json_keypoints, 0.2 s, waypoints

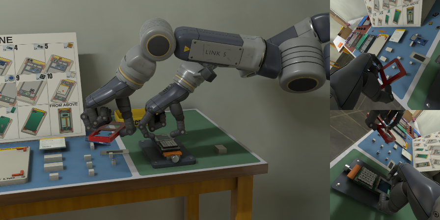R 600 -96 26, 2 4 -100, 99 12 2, 23, tips 16 21 106, 17 72 108, 6 45 63, -10 43 57, -22 42 52. L 726 24 81, 0 0 -100, -93 37 0, 28, tips 17 -17 109, 16 -77 109, 6 -45 63, -10 -43 55, -22 -42 50. Camera 704 916 375, -11 -96 -26, -99 11 -1
{"right": {"points": [598.4, -101.5, 146.0, 579.2, -99.0, 25.7, 621.5, -93.9, 26.6], "thumb": [16.3, 20.8, 106.3], "index": [16.6, 72.5, 107.6], "middle": [6.2, 44.5, 63.1], "ring": [-10.0, 42.5, 56.8], "little": [-22.1, 41.6, 51.8]}, "left": {"points": [725.3, 24.1, 201.0, 703.2, 32.8, 81.0, 747.9, 14.8, 81.1], "thumb": [16.6, -17.4, 108.8], "index": [15.8, -76.6, 109.4], "middle": [6.1, -44.7, 63.0], "ring": [-9.9, -42.6, 55.5], "little": [-21.9, -41.9, 50.5]}}

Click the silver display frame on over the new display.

{"right": {"points": [598.6, -101.3, 146.5, 586.8, -97.8, 26.4, 614.4, -94.4, 27.0], "thumb": [17.4, 33.9, 102.8], "index": [18.9, 59.8, 103.1], "middle": [6.2, 44.6, 63.0], "ring": [-10.2, 42.9, 57.1], "little": [-21.8, 41.6, 51.7]}, "left": {"points": [724.6, 24.0, 201.7, 709.6, 29.8, 81.7, 740.3, 17.5, 81.8], "thumb": [17.4, -27.5, 106.8], "index": [17.6, -67.2, 107.3], "middle": [6.1, -44.3, 63.0], "ring": [-10.1, -42.5, 55.6], "little": [-21.5, -41.9, 50.5]}}
